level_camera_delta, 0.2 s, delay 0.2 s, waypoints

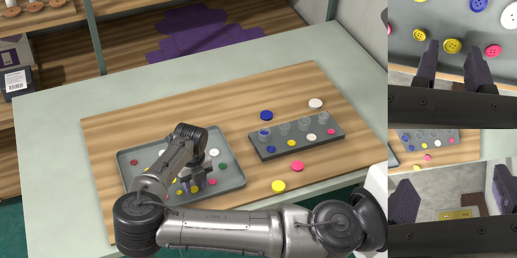R 343 663 1155, 0 100 0, 95 0 32, 94. L -57 1079 862, 0 100 0, 91 0 41, 34. Base. Camera 1949, -4 71 70, 100 5 0

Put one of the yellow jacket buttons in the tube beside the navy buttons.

R500500500 L500513500 B499500500
